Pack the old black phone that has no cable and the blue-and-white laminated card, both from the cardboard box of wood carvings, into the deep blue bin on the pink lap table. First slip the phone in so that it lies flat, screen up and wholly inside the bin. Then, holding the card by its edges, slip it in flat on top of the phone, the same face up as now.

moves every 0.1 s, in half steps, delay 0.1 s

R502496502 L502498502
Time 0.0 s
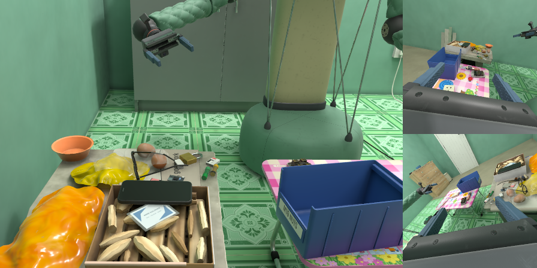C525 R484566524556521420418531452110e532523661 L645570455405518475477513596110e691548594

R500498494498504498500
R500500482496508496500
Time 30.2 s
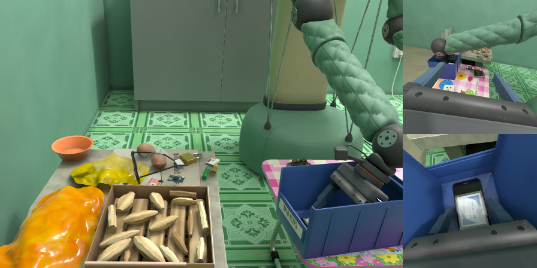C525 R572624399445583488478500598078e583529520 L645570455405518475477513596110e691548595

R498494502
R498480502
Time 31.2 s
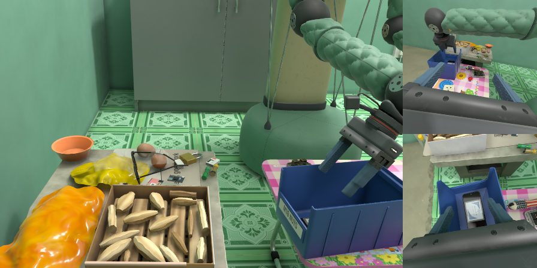C525 R572595399445583487478500598078e585533530 L645570455405518475477513596110e691548595

R498422502e502498496
R498440502e490500490
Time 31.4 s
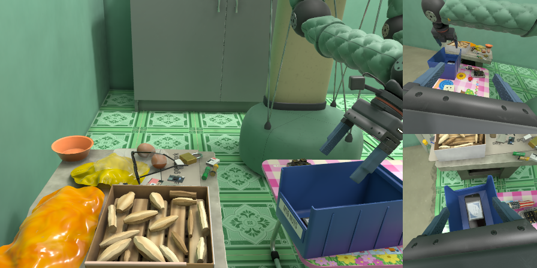C525 R572585399446583487478500597108e586534531 L645570455405518475477513596110e691548595

R498460500e486498488
R498478500
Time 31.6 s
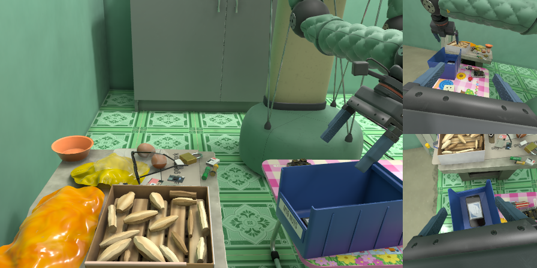C525 R572580399445583487478500598110e585534531 L645570455405518475477513596110e691548595

hold
hold
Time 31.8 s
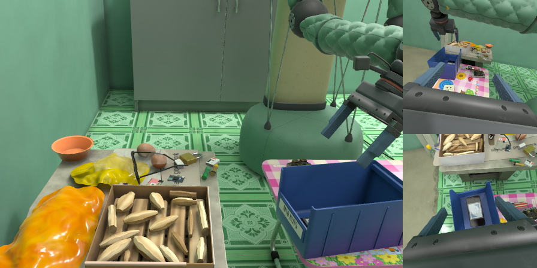C525 R572578399445583487478500597110e584534531 L645570455405518475477513596110e691548595

hold
hold
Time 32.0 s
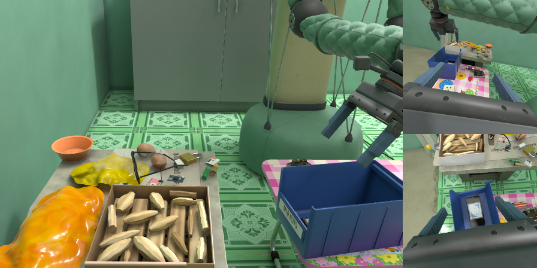C525 R572578399445583487478500598110e585534531 L645570455405518475477513596110e691548595

hold
hold
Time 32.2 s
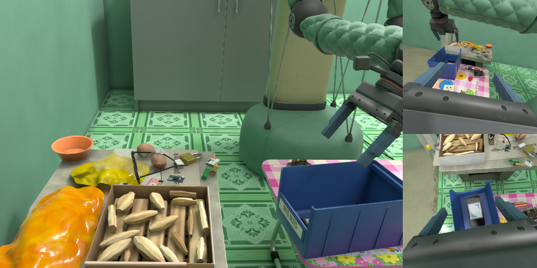C525 R572578399445583487478500598110e585534531 L645570455405518475477513596110e691548595

hold
hold
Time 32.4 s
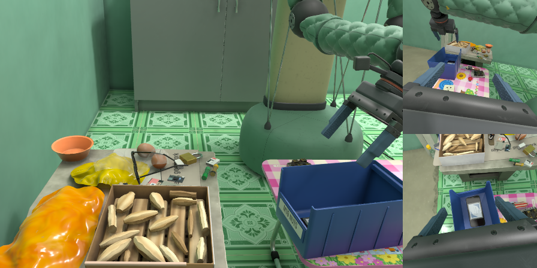C525 R572578399445583487478500598110e585534531 L645570455405518475477513596110e691548595

hold
hold
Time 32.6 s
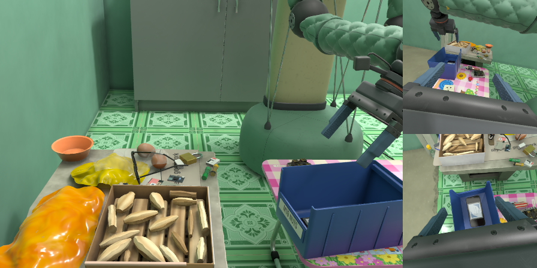C525 R572578399445583487478500598110e585534531 L645570455405518475477513596110e691548595

hold
hold
